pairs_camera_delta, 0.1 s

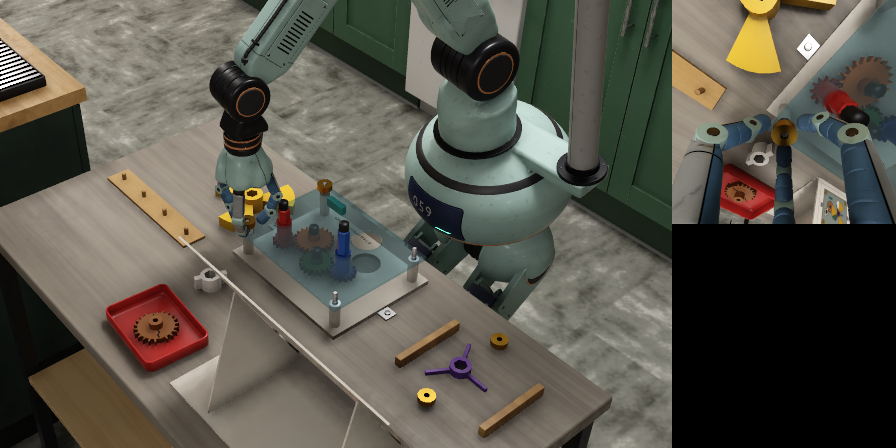R -150 -7 1677, -1 78 63, 77 41 -49, 33, tips 0 -25 146, 21 12 146, -21 12 146. Base. Camera 1115, 2 -78 -63

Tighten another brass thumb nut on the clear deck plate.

position x=+0 y=+0 z=+0 rotation rx=+0.6 ry=-23.0 rz=-18.4 grip=-7 thumb thumb_x=+0 thumb_y=+6 thumb_z=+0 index index_x=-4 index_y=-2 index_z=+0 middle middle_x=+5 middle_y=-3 middle_z=+0 | base forward=+0 left=+0 turn_left=+0.0
